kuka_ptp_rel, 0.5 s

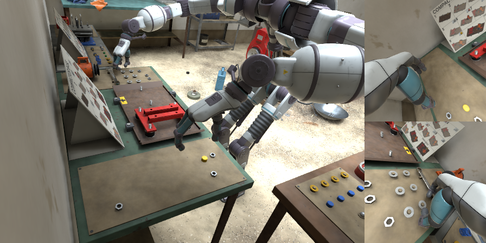R joints 53 75 -43 99 90 -44 -27, 653 -470 27, 0 -1 -100, 79 62 -1, 23, tips 24 28 134, 25 88 135, 8 54 93. L joints 118 83 -101 119 62 -52 41, 650 419 176, 0 0 -100, -100 9 0, 97, tips 22 0 153, 33 -117 155, 9 -116 155. Torso joints 451. Base. Camera 979 856 608, -42 -70 -57, -89 44 12

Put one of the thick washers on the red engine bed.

R: PTP_REL {A1 0.11, A2 -0.50, A3 -1.85, A4 -0.65, A5 -0.31, A6 1.60, A7 -0.39}
R: GRIP(22.8)
L: PTP_REL {A1 -0.12, A2 0.00, A3 -0.10, A4 -0.04, A5 -0.08, A6 0.13, A7 0.03}
SET_torso({t1 0.9})
